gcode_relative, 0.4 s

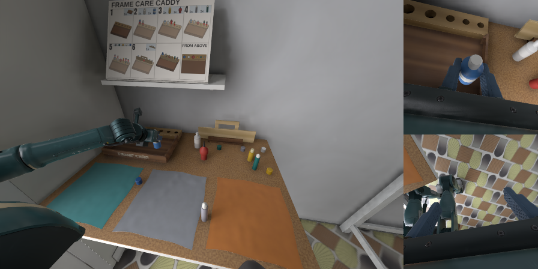R 255 -352 180, 0 1 -100, 0 -100 -1, 110. L 539 390 119, 76 8 -64, 10 -99 -1, 33. Base. Head 18 33. Camera 114 28 472, 80 26 -55, 31 -95 0

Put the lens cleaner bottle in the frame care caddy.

T2 G91 G1 X15.5 Y77.2 Z-2.0 A0.1 B0.1 C9.8 S26.8
